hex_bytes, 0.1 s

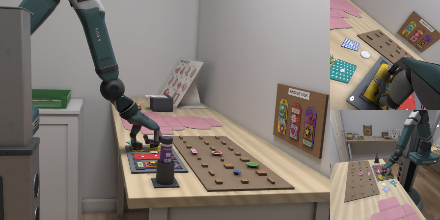R -50 341 1196, -1 99 11, 99 0 15, 12, tips 18 27 106, 17 66 108, 6 43 74. Base. Camera 343, 1 17 99, 100 -4 0

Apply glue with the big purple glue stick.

8058017CE800800800DF2800800800800800800800800800800800800
